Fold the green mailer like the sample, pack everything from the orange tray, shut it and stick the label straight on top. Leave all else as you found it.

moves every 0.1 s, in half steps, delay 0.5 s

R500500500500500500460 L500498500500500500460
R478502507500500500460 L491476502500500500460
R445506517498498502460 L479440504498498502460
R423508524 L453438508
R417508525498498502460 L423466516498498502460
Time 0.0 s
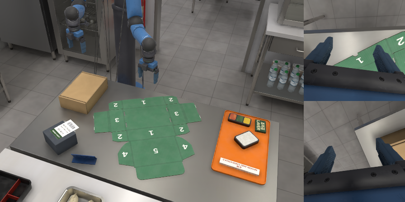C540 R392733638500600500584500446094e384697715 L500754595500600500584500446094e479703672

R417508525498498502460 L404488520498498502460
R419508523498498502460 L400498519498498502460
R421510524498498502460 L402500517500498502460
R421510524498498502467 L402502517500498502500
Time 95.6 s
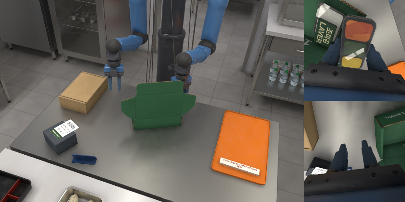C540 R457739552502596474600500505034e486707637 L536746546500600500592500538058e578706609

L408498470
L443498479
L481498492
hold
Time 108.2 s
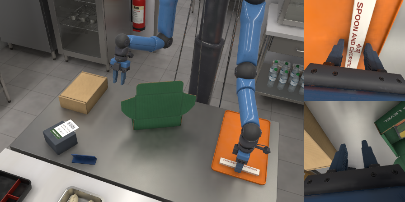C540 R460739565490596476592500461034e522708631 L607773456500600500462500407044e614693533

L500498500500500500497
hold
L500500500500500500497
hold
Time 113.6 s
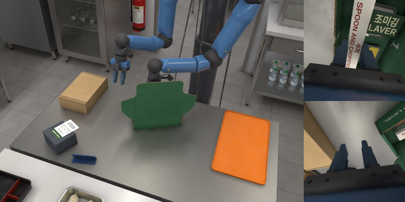C540 R460739565490596476592500461034e522708631 L508759546501600500516500401031e584700571

L500502500500500500514
L500500500
hold
hold
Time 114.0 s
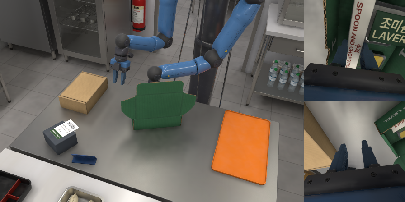C540 R460739565490596476592500461034e522708631 L508767546500600500516500401031e583700571

hold
hold
hold
hold
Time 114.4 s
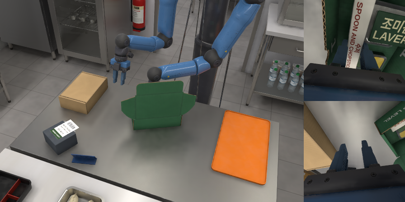C540 R460739566490596476592500461034e522708631 L508767546500600500516500401042e583699571

L500452500
L500406500
L502388500
L502398500
L500436500
L500478500
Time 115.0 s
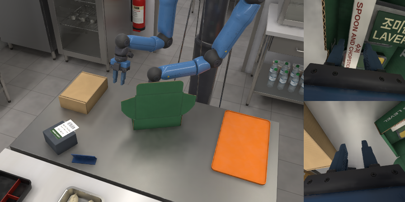C540 R460739565490596476592500461034e522708631 L508766546500600500516500401045e584700571

hold
hold
B500499501
B499495505
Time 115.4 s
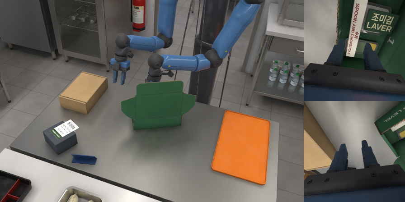C540 R460739566490596476592500461034e522708631 L508744546500600500516500401045e583699571

B497489509
B495483514
B494478519
B494473523
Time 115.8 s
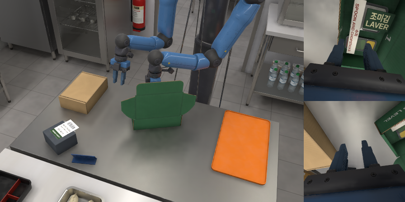C540 R460739565490596476592500461034e522708631 L508743546500600500516500401045e582699571

B493469527
B491465530
B491461534
B491458536
